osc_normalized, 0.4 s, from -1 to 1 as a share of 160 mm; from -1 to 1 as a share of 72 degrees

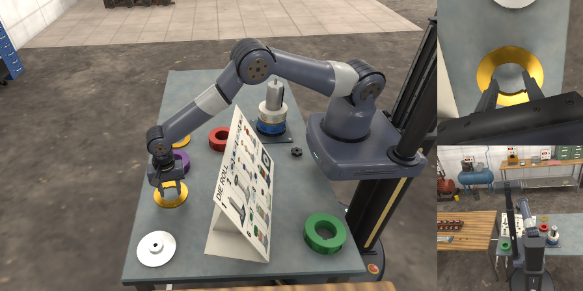R 663 133 65, 0 0 -100, 99 13 0, 45. Base. Camera 495 778 815, 0 -76 -65, -100 3 -4

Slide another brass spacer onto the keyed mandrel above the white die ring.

[0.000, 0.000, 0.057, 0.000, 0.000, 0.000, -0.19, 0.000, 0.000, 0.000]
